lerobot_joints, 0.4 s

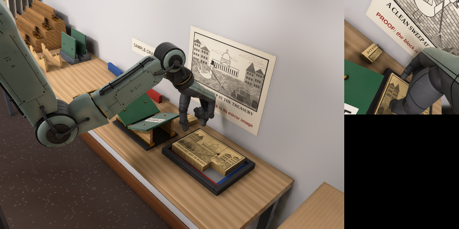R joints 44 10 108 -4 -87 -13, 455 -371 81, -19 -8 -98, 81 -58 -11, 35, tips 19 21 149, 19 96 150, 8 53 90, -14 48 79. Torso joints 612. Base. Camera -346 -540 646, 80 25 -55, 32 -95 5
{"j1.pos": 43.8, "j2.pos": 10.5, "j3.pos": 108.1, "j4.pos": -3.9, "j5.pos": -86.9, "j6.pos": -12.8, "grip.pos": 30, "thumb_x.pos": 19.4, "thumb_y.pos": 20.7, "thumb_z.pos": 148.7, "index_x.pos": 19.3, "index_y.pos": 96.1, "index_z.pos": 150.2, "middle_x.pos": 7.9, "middle_y.pos": 52.6, "middle_z.pos": 89.5, "ring_x.pos": -13.5, "ring_y.pos": 48.5, "ring_z.pos": 79.4, "t1.pos": 611.8, "forward.pos": 0.0, "left.pos": 0.0, "turn_left.pos": 0.0}

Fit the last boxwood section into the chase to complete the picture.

{"j1.pos": 45.7, "j2.pos": 12.2, "j3.pos": 104.5, "j4.pos": 16.1, "j5.pos": -84.6, "j6.pos": -49.5, "grip.pos": 25, "thumb_x.pos": 19.4, "thumb_y.pos": 22.8, "thumb_z.pos": 148.2, "index_x.pos": 19.4, "index_y.pos": 90.7, "index_z.pos": 149.7, "middle_x.pos": 7.9, "middle_y.pos": 52.5, "middle_z.pos": 88.9, "ring_x.pos": -13.6, "ring_y.pos": 48.5, "ring_z.pos": 79.5, "t1.pos": 611.8, "forward.pos": 0.0, "left.pos": 0.0, "turn_left.pos": 0.0}
